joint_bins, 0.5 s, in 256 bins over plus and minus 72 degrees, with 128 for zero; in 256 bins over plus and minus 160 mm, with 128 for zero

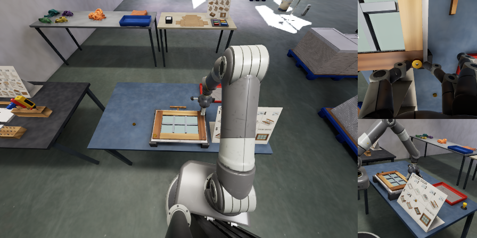R joints -13 39 -4 103 -8 43 -6, 602 100 920, 1 0 -100, 100 6 1, 29, tips 0 -27 175, 30 104 172, 0 25 178, -30 106 171. Torso joints 823. Base. Head 11 57. Camera 8 171 1679, 53 10 -84, 19 -98 0

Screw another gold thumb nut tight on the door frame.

148 129 154 128 101 129 42 51 128 127 129 128 140 119 128 129 128 128 138 121 128 128 128 128 128 128
